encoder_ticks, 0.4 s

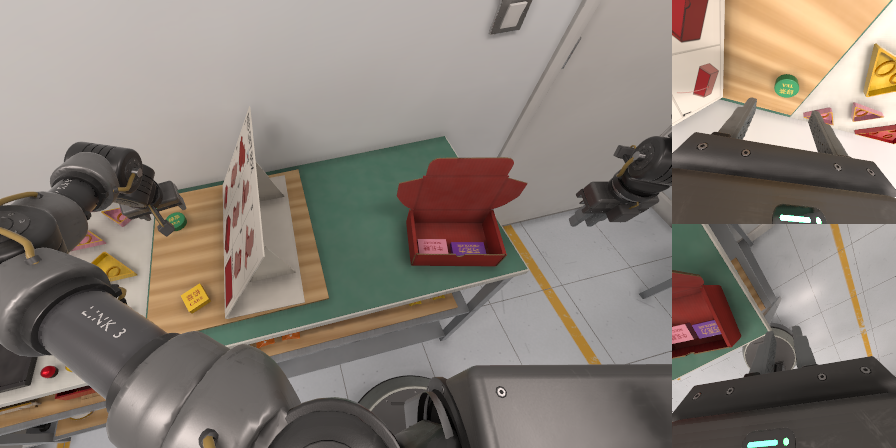R joints 99 41 -111 116 -71 -7 -15, 489 -278 161, 11 0 -99, -2 -100 0, 24. L joints 95 67 -120 68 -46 -4 118, 560 696 132, 35 23 -91, -42 91 7, 74. Torso joints 816. Base. Camera 101 247 766, 54 3 -84, 0 -100 -3
3170,2511,780,3362,1238,1969,1873,24,3123,2809,684,2823,1519,2000,3391,74,816,0,0,2048

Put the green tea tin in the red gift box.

3169,2512,780,3363,1239,1969,1873,24,3022,2770,717,2732,1594,2012,3497,74,817,0,0,2048
